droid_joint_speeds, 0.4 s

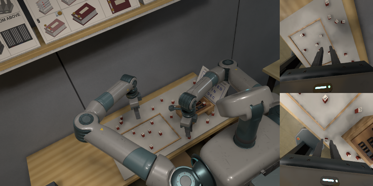R joints 82 18 -85 129 85 -97 73, 404 -19 886, 0 -1 -100, 60 -80 1, 28. L joints 107 34 -108 97 -77 81 133, 628 177 960, 0 0 -100, 96 -30 0, 27. Torso joints 650. Base. Camera -229 418 1968, 69 -23 -69, -46 -87 -17

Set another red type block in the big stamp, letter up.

[-0.09, 0.01, -0.08, -0.03, -0.14, 0.04, -0.04, 0.78, 0.00, 0.00, 0.00, 0.00, 0.00, 0.00, 0.00, 0.79, 0.000, 0.000, 0.000, 0.000]
